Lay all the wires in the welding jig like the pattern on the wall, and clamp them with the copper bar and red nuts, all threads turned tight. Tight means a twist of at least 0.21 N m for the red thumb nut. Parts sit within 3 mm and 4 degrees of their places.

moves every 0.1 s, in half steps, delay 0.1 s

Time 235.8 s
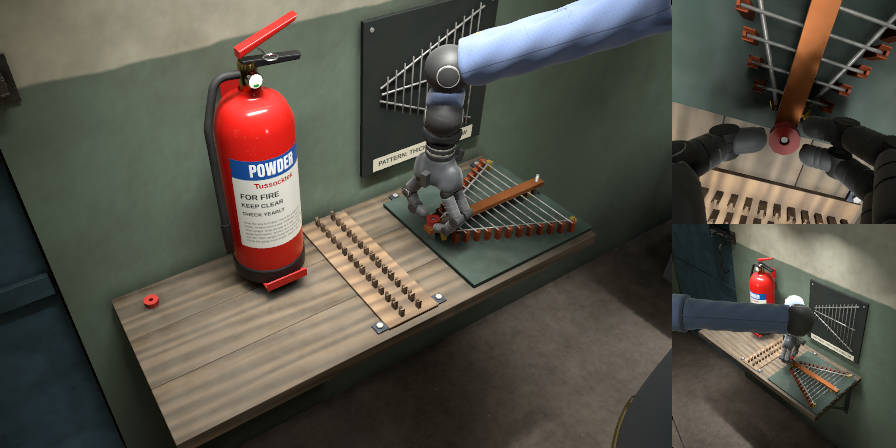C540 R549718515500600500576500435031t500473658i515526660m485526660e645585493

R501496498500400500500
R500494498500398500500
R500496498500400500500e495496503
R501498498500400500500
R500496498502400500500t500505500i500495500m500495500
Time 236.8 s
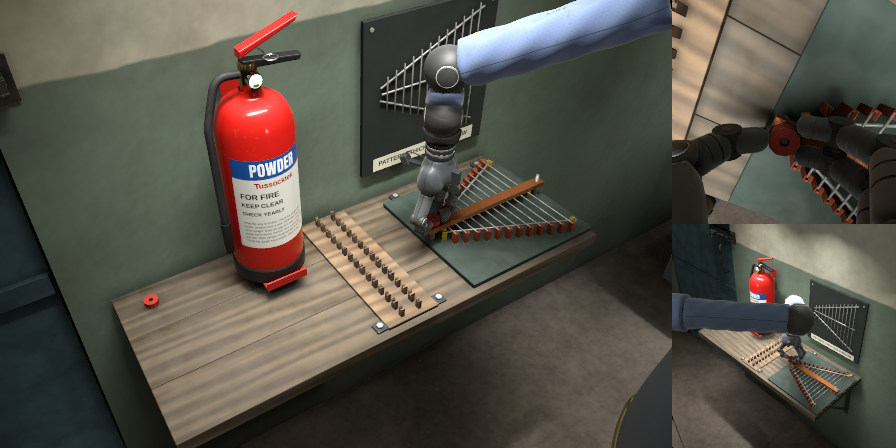C540 R549718515501600500559500581024t500475659i515521660m485521660e644584493

R501496498500518500500t500510496
R502496500500552502500t500510496i500494498m500493498
R502494500500584502500i500495499
R502494500500600500500t500508497
R502496500500602500500t500507497i500496499m500495498
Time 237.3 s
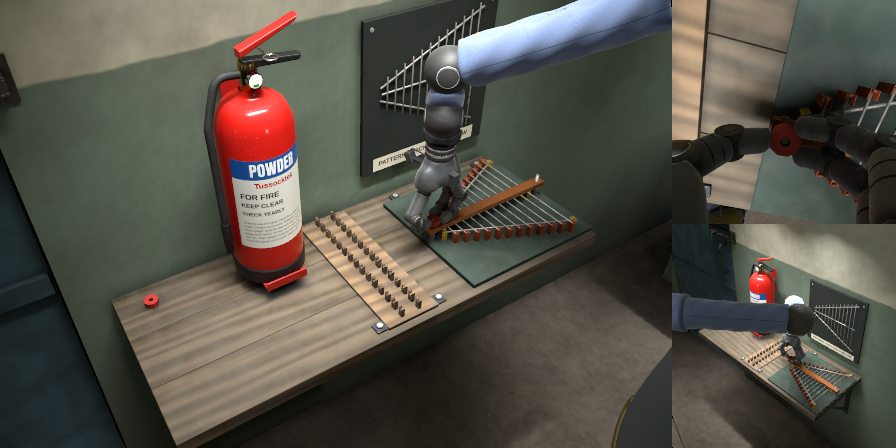C540 R549718514500600500581500559019t500477658i515519659m485519659e644584493

R502496500500602500500t500506498i500498499m500497499
R503496497500602500500t500505498
R503496497500602500500t500504498i500499499m500498499
R503496497500602502500
R503496497500602502500t500503499
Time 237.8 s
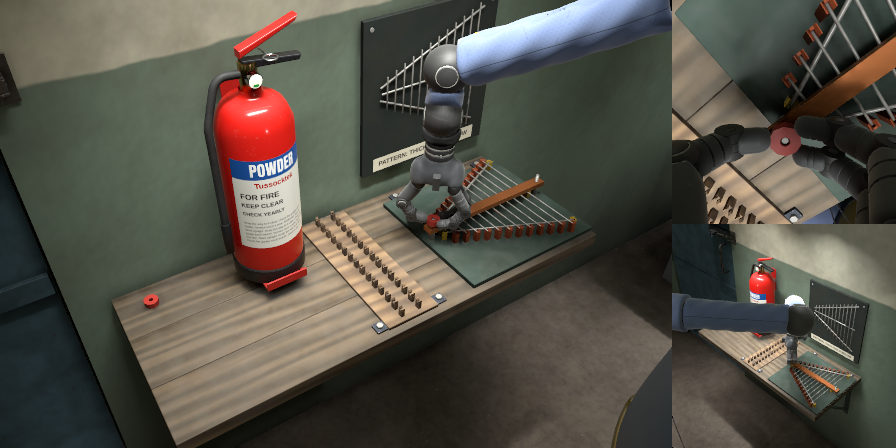C540 R549718515501600500596499473020t500477658i515519659m485520659e644585493

R503496497500600500500i500499500
R501496498500600500500
R501498496500602500500t500504498m500498500
R501498496500602500500
R501496496500600500500
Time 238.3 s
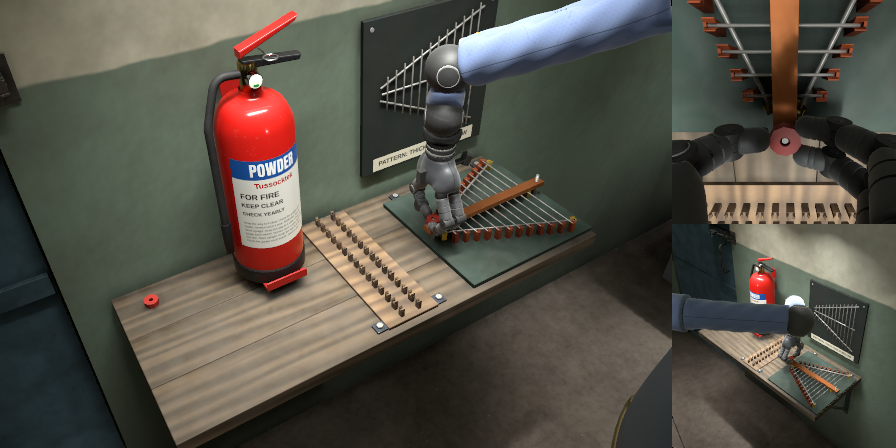C540 R550718515500600500546500411021t500476659i515519659m485520659e645585493

R501496496500600500500
R501498496500600500500
R501498496500600500500
R499496496500600500500
R499496496500600500500
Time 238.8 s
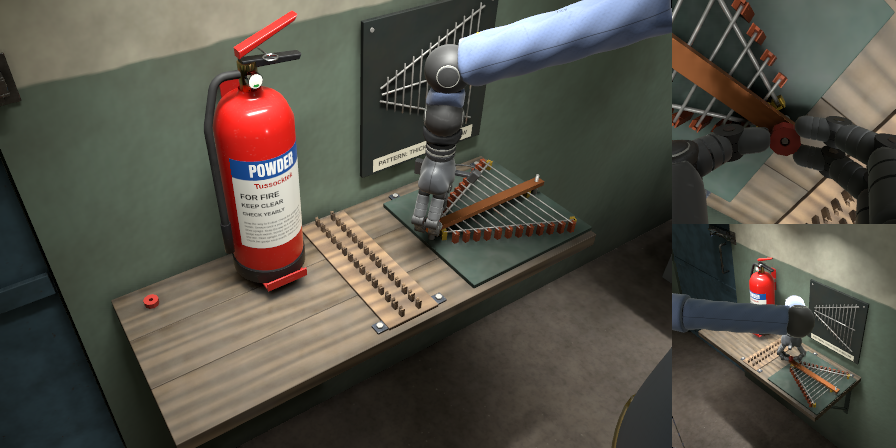C540 R550718515500600500450500413021t500476658i515519659m485520660e645585493

R499498496500600500500
R499498496500600500500
R500496498500600500500
R500496498500600500500
R500498498502600500500
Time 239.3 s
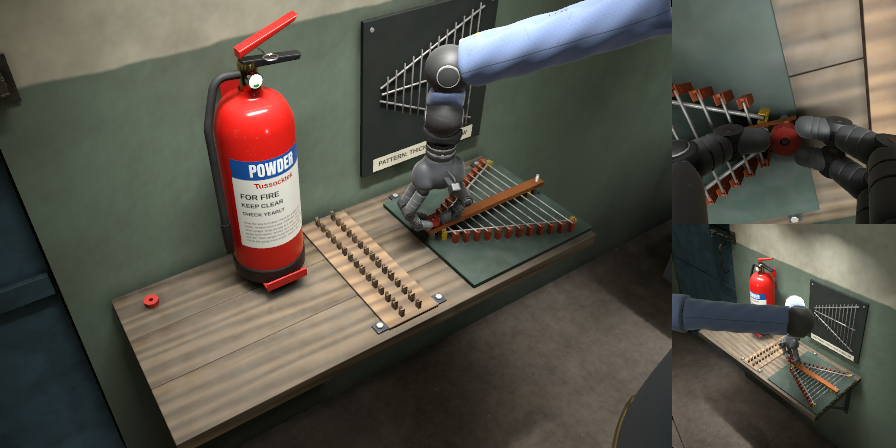C540 R550718514500600500401500486021t500476658i515519659m485520660e645586492

R500498498502600500500
R500496498500600502500
R500496498500602502500t500503499m500499500
R500496498500602500500t500501500
R500498500500600500500t500499500i500501500m500501500
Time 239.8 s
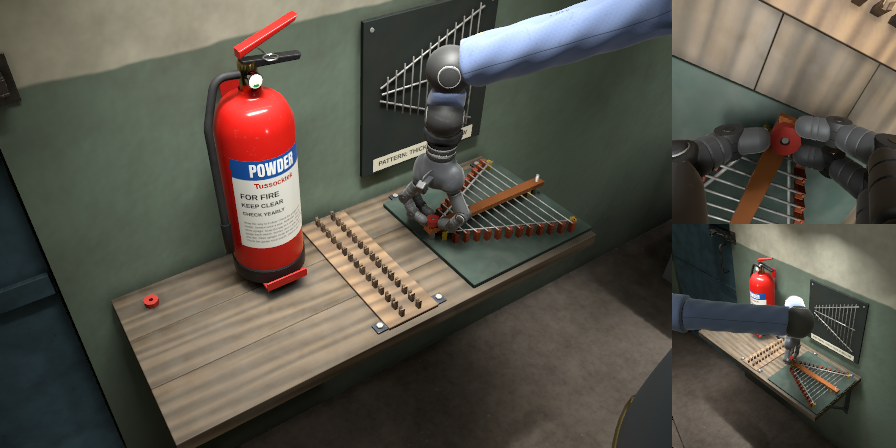C540 R550718514500600500428500569021t500476658i515519659m485520660e646586492

R500498500500578500500t500498500i500502500m500502500
R500496498500540500500t500497500i500504500m500504500
Rt500497500i500504500m500504500
hold
R501496498500500500500t500499500i500502500m500503500e497496503
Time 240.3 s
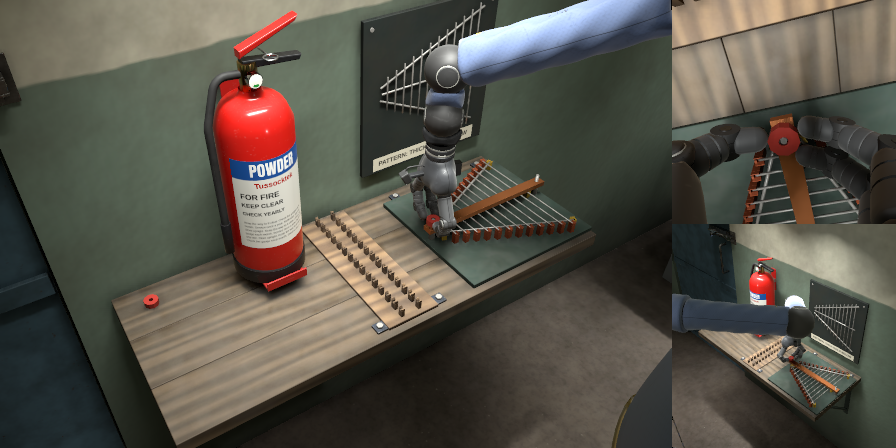C540 R549718514500600500474500596027t500473659i515522659m485523660e645587492

Ri500502501
Rt500501500
R501498498
Ri500501500
hold
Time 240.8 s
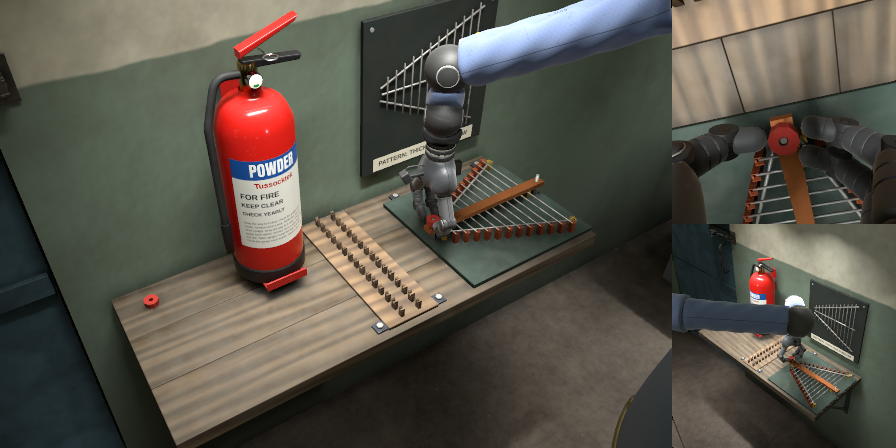C540 R550718515500600500474500597031t500472659i515525660m485526660e645586493

R501496498500494500500
R501496498500460500500
R501496498500422500500
R501496498500404500500
R501496498500400500500
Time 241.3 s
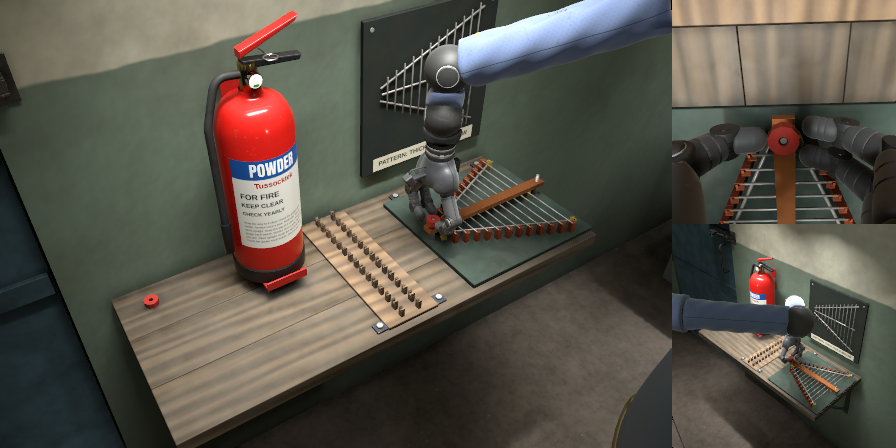C540 R550718515500600500448500586031t500473659i515526660m485526660e645586493

R500496498500400500500
R500496498500400500500
R500496498500400500500
R501498498502400500500
R501498498502400500500
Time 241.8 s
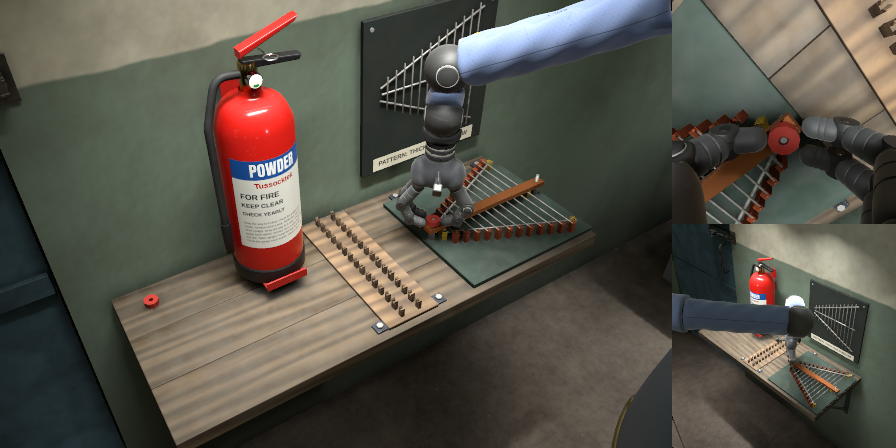C540 R550718515501600500402501521031t500473659i515526660m485526660e645586493

R501496498500400500500
R501496498500400500500
R501496498500400500500
R499496496500400500500
R500496498500400500500
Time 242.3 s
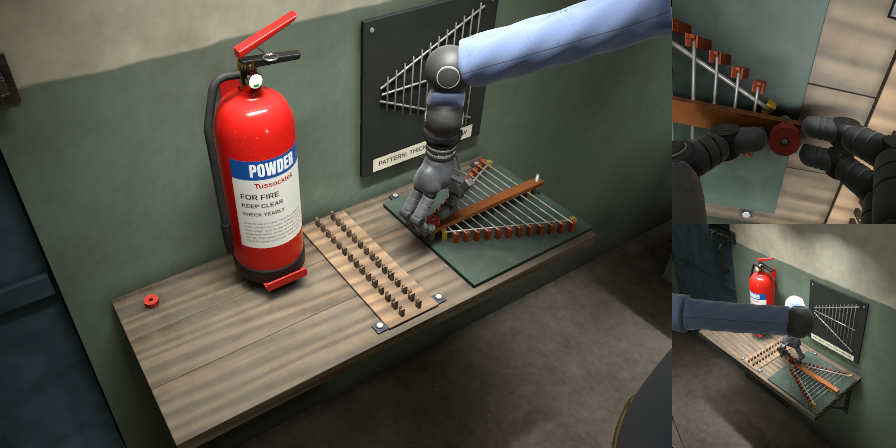C540 R550718515500600500429500430031t500473659i515526660m485526660e645586492

R500496498500400500500
R501496498500400500500
R501496498502400500500
R501498498502400500500e495498503
R501498498500400500500
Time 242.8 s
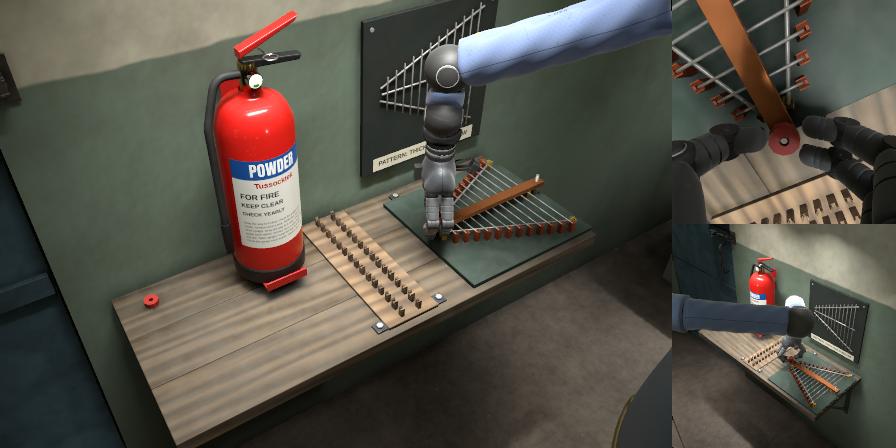C540 R550718515501600500511500401031t500473659i515526660m485526660e645586492

R500496498500398500500
R501496498500398500500
R500496498500400500500
R500496498500402500500
R501496496500400500500
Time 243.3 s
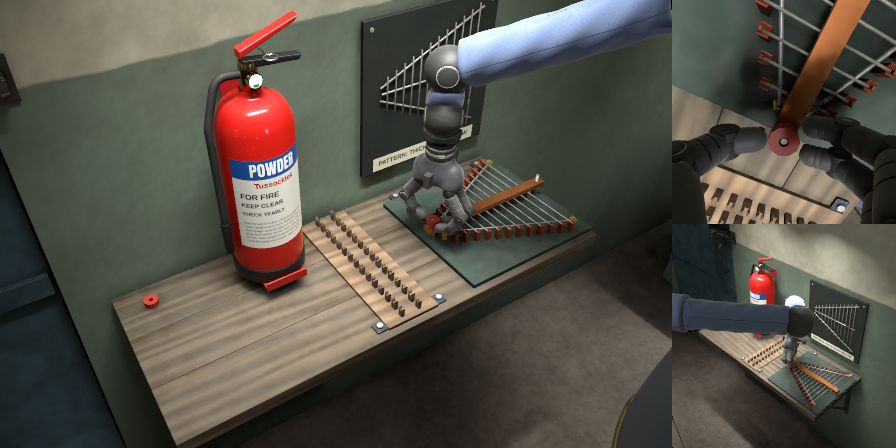C540 R550718515501600500585500448031t500473659i515526660m485526660e645586493

R501496498500400500500
R501496498500400500500
R501496498500400500500
R501496498500400500500t500505500i500495500m500495500
R500496498500400502500
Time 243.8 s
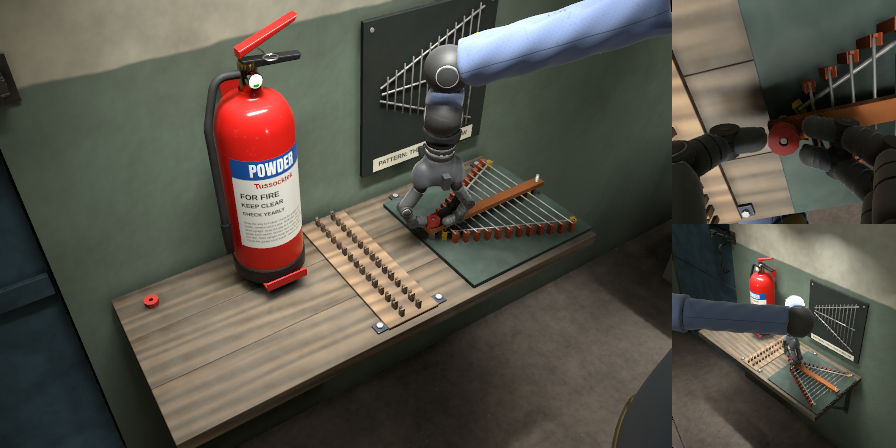C540 R550718515501600500594499534031t500473659i515526660m485526660e645586493

R500498498500410502500t500500499i500495500m500495500
R501498498502448500500t500500498i500500499m500500499
R503496497t500504497i500498498m500498498
R501496498500502500500t500510496i500495497m500495497
R501496498500514500500t500511496i500494497m500493497
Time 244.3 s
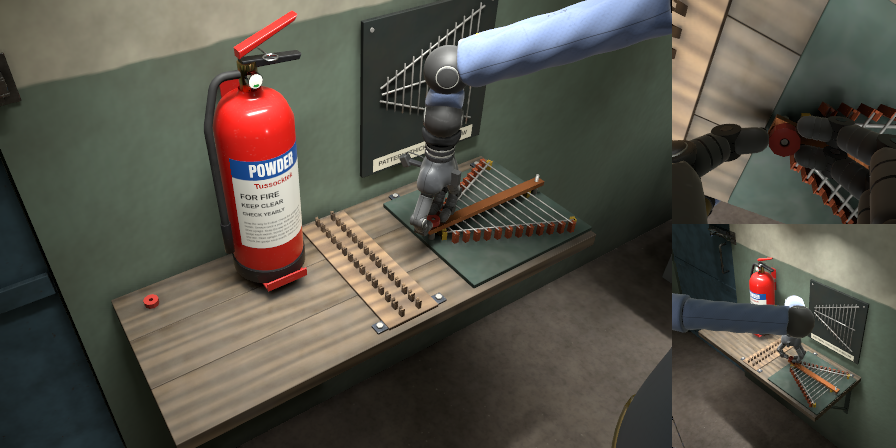C540 R549718514501600500558499581024t500475658i515521659m485521659e645586493

R502496500500548500500t500511495i500493497m500493497
R504496499500582500500t500509496i500493498m500493498
R504496499500598502500i500494498m500494498e499496502
R504496499500602502500t500508497i500495499m500495499
R504496499500604500500t500507497i500497499m500496499
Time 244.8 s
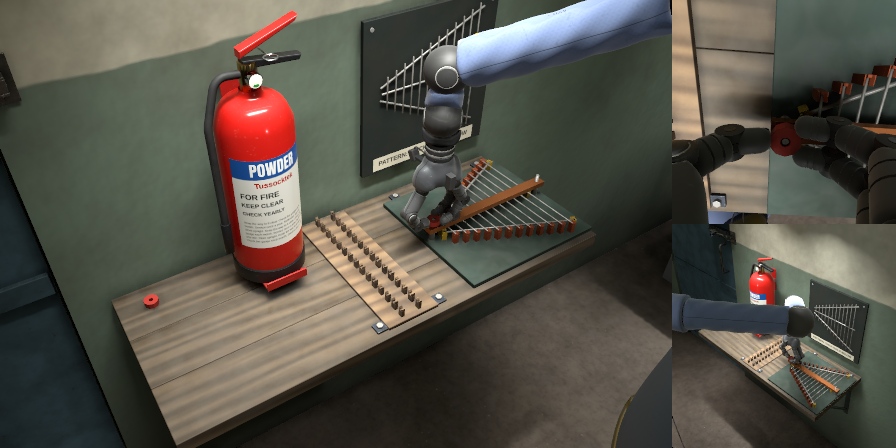C540 R549719514500600500590499545019t500477658i515519659m485519659e645586493

R503496497500604500500t500506498m500496499
R503496497500602500500t500505498i500498499m500497499
R503496497500602500500t500504498i500499499m500498499
R503498497500602500500
R503498497500602502500t500504498m500499499
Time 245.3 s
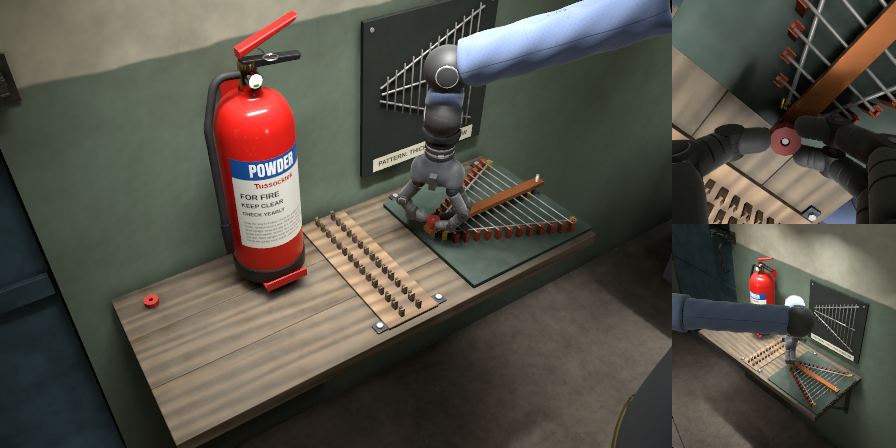C540 R549718515501600500590499457020t500477658i515519659m485520659e645586493

R503496495500602502500i500499500
R503496495500602500500
R501498496500602500500m500498499
R501498496500602500500
R501496496500602500500
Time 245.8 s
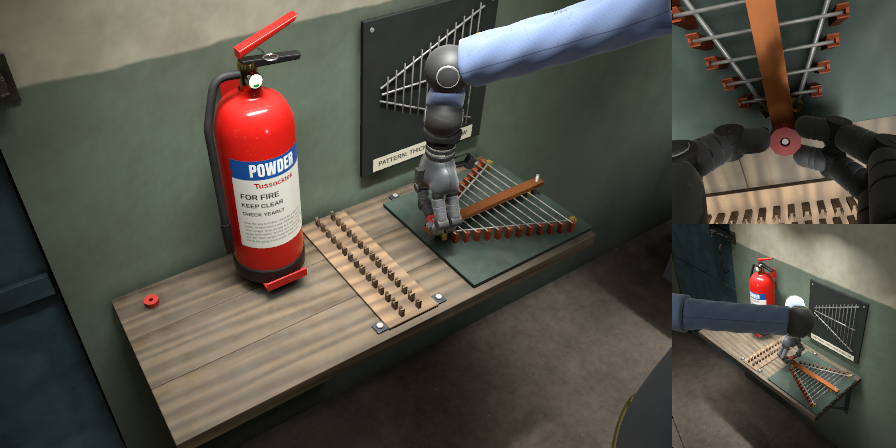C540 R550718515500600500522500402021t500477658i515519659m485520659e645586492

R501496496500602500500
R499498496500604500500
R499498496500604500500e497498503
R499496496500602502500
R499496496500604502500
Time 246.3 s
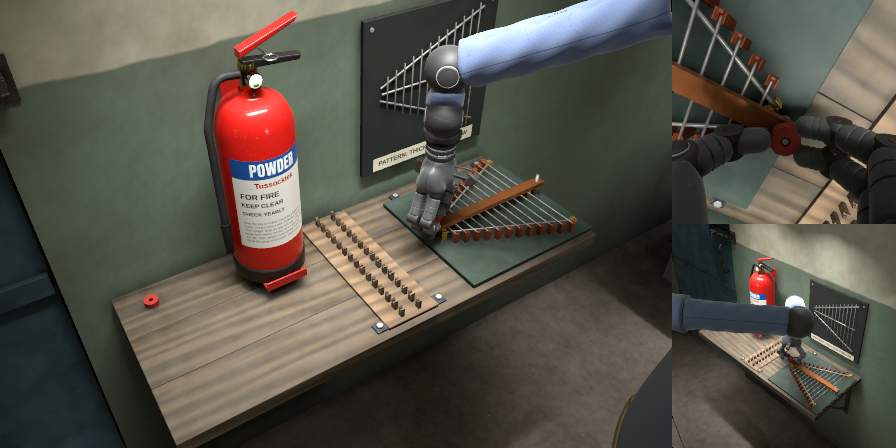C540 R550719515501600500437500422021t500477658i515519659m485520659e645586492

R499496496500604500500t500505498i500498499m500497499
R499496496500602500500t500506498i500497499
R498498499500600500500
R500496498500600500500
R498496499500600500500
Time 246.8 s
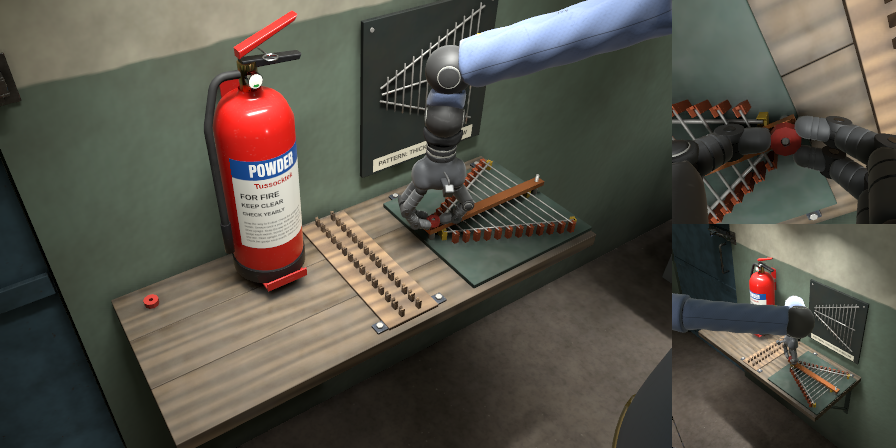C540 R550719514500600500400500494020t500477658i515519659m485520659e645586492

R498498499500602500500t500505498i500498499
R498496499500602500500t500504498m500497499
R500496500500600500500t500502499i500499500m500499500
R500498500500600502500t500499500i500501500m500501500
R500498500500582502500t500498500i500502500m500502500
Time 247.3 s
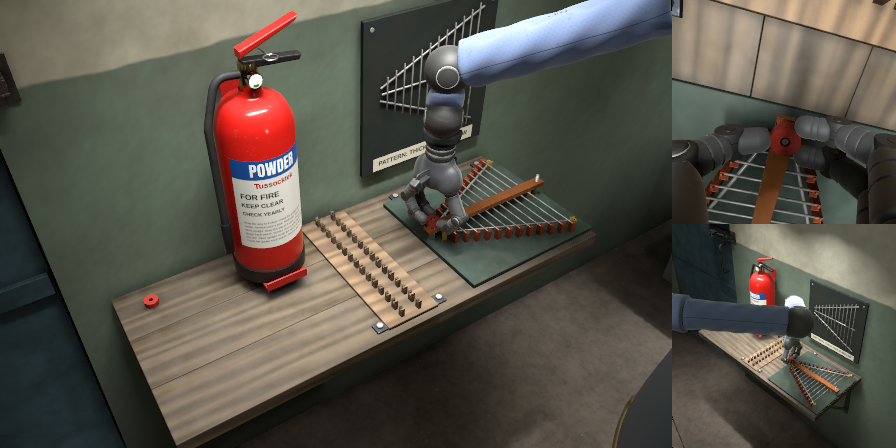C540 R550719514501600500434501575020t500477658i515519659m485520659e645587492

R500496500500544500500t500497500i500504500m500504500
R500496498500514500500t500497500i500504500m500504500
hold
hold
R501496498500460500500i500502500
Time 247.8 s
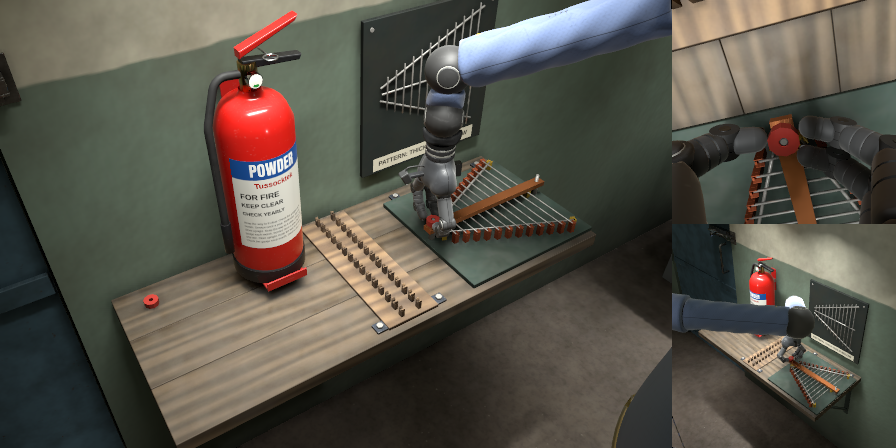C540 R549719515500600500475500597029t500473659i515523659m485524659e645587492

R501496498500420500500m500501500
R501496498502400500500e493500504
R501496498502400500500t500501500i500501501m500501501
R500496498500396500500
R501498498500398498500
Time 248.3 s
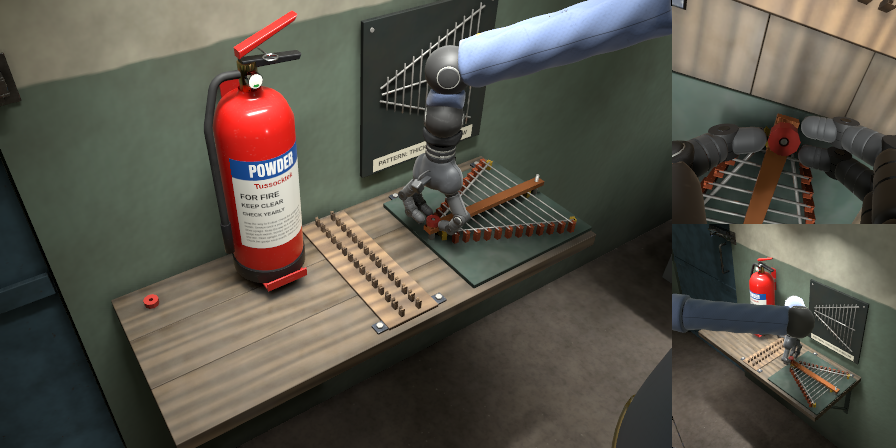C540 R549718515500600500423500564031t500472659i515525660m485525660e645586492

R501498498500400500500
R501496498500400500500
R501496498500400500500
R500496498502400500500
R500496498502400500500
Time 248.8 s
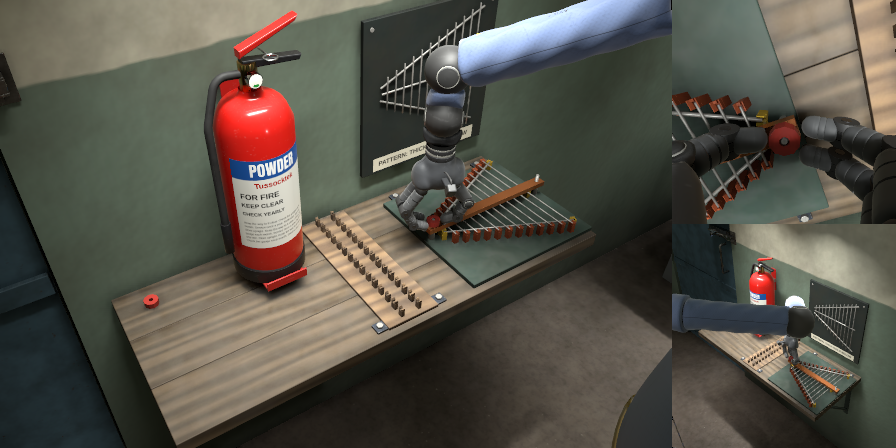C540 R550719514500600500403500478030t500473659i515526660m485526660e645586492

R501496498500400500500
R501496498500400500500
R501496498500400500500
R501496498500400500500e495498503
R500498498500400500500
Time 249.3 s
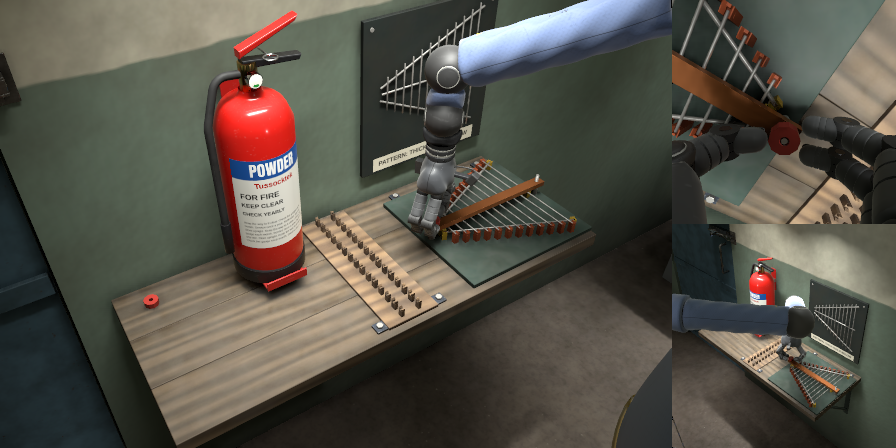C540 R550718515500600500458500409030t500473659i515526660m485526660e645586492

R500496498502398500500
R501498496502398500500
R501496498500400500500
R501496498500400500500
R501496498500400500500
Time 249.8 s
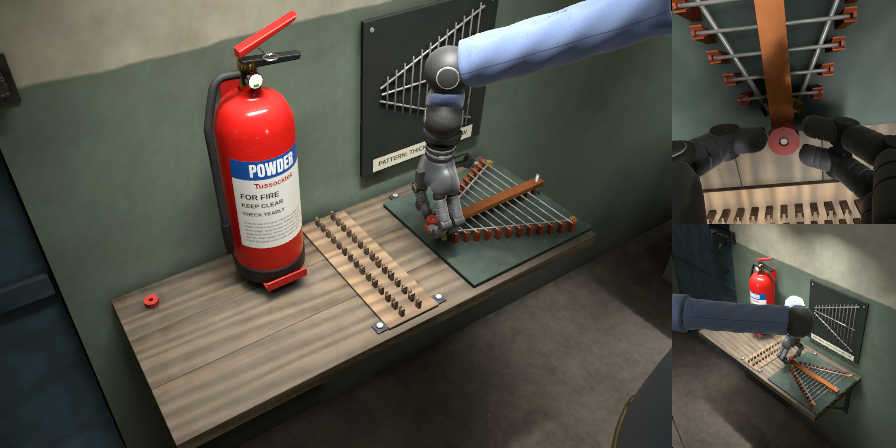C540 R550719514500600500537500407030t500473659i515526660m485526660e645586493

R501496498500400500500
R500496498500400500500
R500496498500400500500
R500496498500400500500
R501496498500400500500
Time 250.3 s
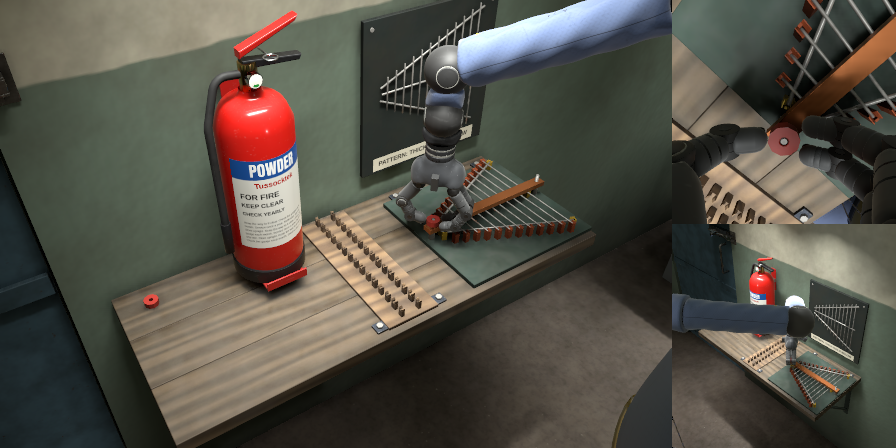C540 R550719515501600500598499481030t500473659i515526660m485526660e645586493

R501496498502400501500
R501496498502400501500t500505500i500495500m500495500
R501498498500400500500e495498503
R501498498500410498500t500499500i500495500m500495500
R500496498500446500500t500502498i500499498m500499498
